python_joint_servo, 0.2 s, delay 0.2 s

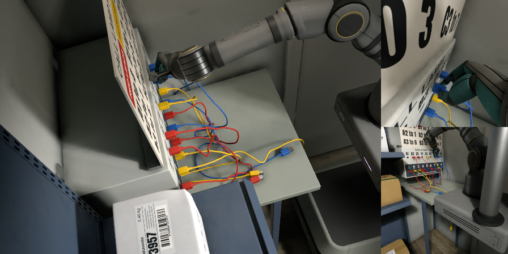R joints 23 38 23 67 -65 60 120, 639 -196 1102, 48 -9 -87, -4 -100 8, 1, tips 7 31 103, 13 53 106, 6 38 52. Torso joints 578. Base. Camera 573 487 1883, 2 -55 -84, -96 22 -17
arm.servo_j([0.404, 0.662, 0.410, 1.177, -1.128, 1.044, 2.088])
arm.gripper.move(0.001)
arm.move_thumb(0.007, 0.031, 0.103)
arm.move_index(0.013, 0.053, 0.106)
arm.move_middle(0.006, 0.038, 0.052)
torso.move(0.578)
base.move(0.000, 0.000, 0.000)

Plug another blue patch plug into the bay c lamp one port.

arm.servo_j([0.423, 0.632, 0.410, 1.226, -1.126, 1.009, 2.097])
arm.gripper.move(0.002)
arm.move_thumb(0.008, 0.030, 0.103)
arm.move_middle(0.005, 0.038, 0.052)
base.move(0.000, 0.000, 0.001)
